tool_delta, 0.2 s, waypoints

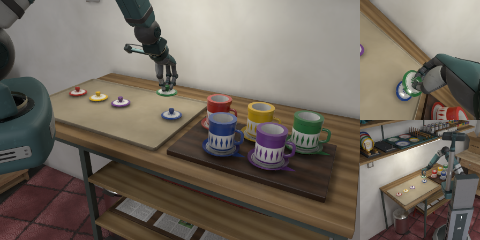R -50 362 1014, 0 100 0, 52 0 86, 12, tips 16 33 124, 21 60 125, 4 59 125. Base. Camera 484, 0 44 90, 100 0 0

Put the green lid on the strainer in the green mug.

R445499477500500510488t501512496i500493498m500496498
